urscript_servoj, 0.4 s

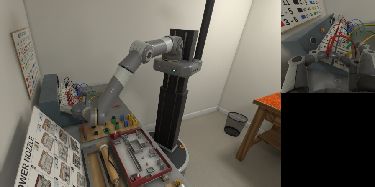R joints -3 86 -9 57 136 -91 97, 702 -287 130, -6 -97 -22, -94 13 -31, 4, tips 0 -16 159, 30 94 177, 0 11 162, -30 94 176. Torso joints 920. Base. Camera 1078 494 609, -73 -54 -43, -62 79 6
servoj([-0.0568, 1.4950, -0.1583, 0.9962, 2.3707, -1.5965, 1.6854])
rq_move(249)
set_thumb([0.000, -0.016, 0.159])
set_index([0.030, 0.094, 0.177])
set_middle([0.000, 0.011, 0.162])
set_ring([-0.030, 0.094, 0.176])
set_torso([0.920])
set_base([0.000, 0.000, 0.0000])

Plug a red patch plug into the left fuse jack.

servoj([-0.0430, 1.5087, -0.1611, 0.9761, 2.3609, -1.5870, 1.6735])
rq_move(255)
set_thumb([0.000, -0.008, 0.154])
set_middle([0.000, -0.001, 0.154])
set_ring([-0.030, 0.094, 0.177])
